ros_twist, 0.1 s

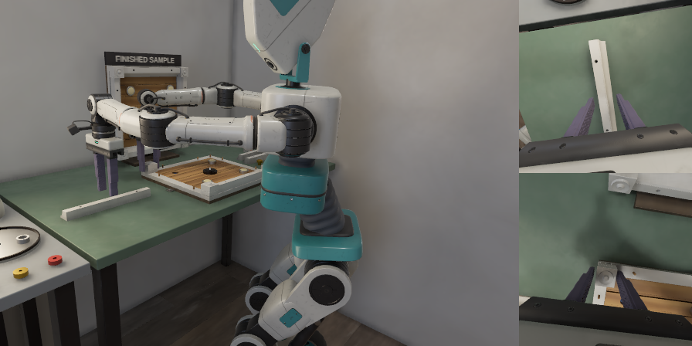R 602 -182 46, 0 0 -100, -49 -87 0, 53. L 605 107 56, 0 0 -100, 87 -48 0, 53. Base. Camera 0 1104 476, 13 -94 -30, -99 -15 6

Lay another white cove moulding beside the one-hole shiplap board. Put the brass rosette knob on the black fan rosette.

right_twist: {linear: {x: -0.005, y: -0.005, z: 0.080}, angular: {x: 0.00, y: 0.00, z: 0.00}}
right_gripper: {position: 0.056}
left_twist: {linear: {x: 0.000, y: 0.000, z: 0.000}, angular: {x: 0.00, y: 0.00, z: 0.00}}
left_gripper: {position: 0.053}
cmd_vel: {linear: {x: 0.000, y: 0.000}, angular: {z: 0.00}}
